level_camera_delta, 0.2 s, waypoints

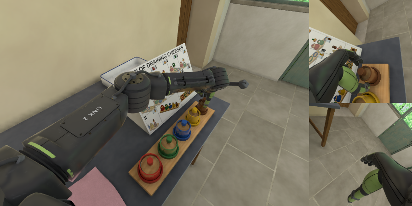R 580 385 -128, 0 100 0, 31 0 95, 96, tips 15 -12 123, 21 106 124, 4 106 125, -13 107 122, -28 104 102. L 241 477 499, 0 100 0, -14 0 -99, 60, tips 15 -9 124, 23 -84 125, 7 -84 125, -10 -40 64, -22 -39 58. Base. Head 18 45. Camera 575, 0 71 71, 100 0 0

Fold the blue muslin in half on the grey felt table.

R500500500 L500496501500500500501t500500500i500499500m500500500r500500502l500500501 B500500500 E500500
